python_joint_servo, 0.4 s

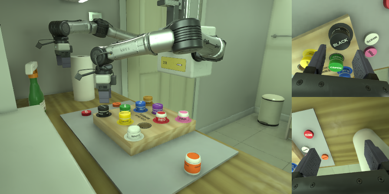R joints 111 29 -114 70 112 -85 36, 642 -223 238, 0 0 -100, 1 -100 0, 94. L joints 101 26 -108 90 100 -77 29, 567 107 128, 0 0 -100, -53 -85 0, 57. Torso joints 327. Base. Camera 878 828 366, -56 -78 -29, -81 58 1
right.servo_j([1.945, 0.508, -1.983, 1.224, 1.950, -1.483, 0.620])
right.gripper.move(0.094)
left.servo_j([1.759, 0.448, -1.892, 1.562, 1.747, -1.339, 0.502])
left.gripper.move(0.057)
torso.move(0.327)
base.move(0.000, 0.000, 0.000)

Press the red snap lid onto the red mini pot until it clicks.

right.servo_j([1.945, 0.508, -1.983, 1.225, 1.951, -1.483, 0.620])
left.servo_j([1.700, 0.185, -1.890, 1.308, 1.777, -1.319, 0.593])
